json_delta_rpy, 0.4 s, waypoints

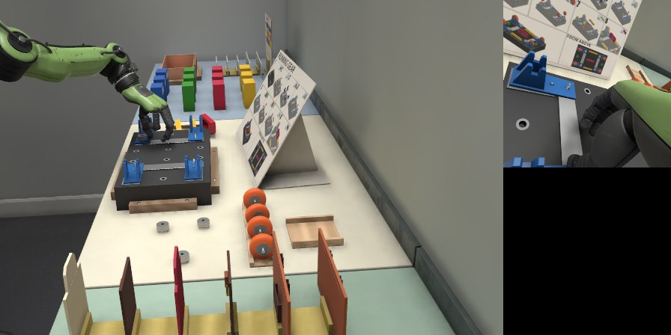R 395 -578 83, -1 -3 -100, -19 -98 3, 35, tips 20 22 124, 24 72 125, 6 72 125, -10 41 66. Base. Camera -848 -1187 566, 88 25 -39, 26 -96 -3

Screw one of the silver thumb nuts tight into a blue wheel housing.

{"arm": {"position": {"x": -23.2, "y": 10.4, "z": -0.1}, "rotation": {"roll": -1.3, "pitch": 0.7, "yaw": 0.0}, "grip": 0.36, "thumb": {"thumb_x": -6.9, "thumb_y": 0.7, "thumb_z": 0.2}, "index": {"index_x": 0.0, "index_y": 0.1, "index_z": 0.0}, "middle": {"middle_x": 0.0, "middle_y": -0.1, "middle_z": 0.0}, "ring": {"ring_x": 0.0, "ring_y": 0.0, "ring_z": -0.6}}}
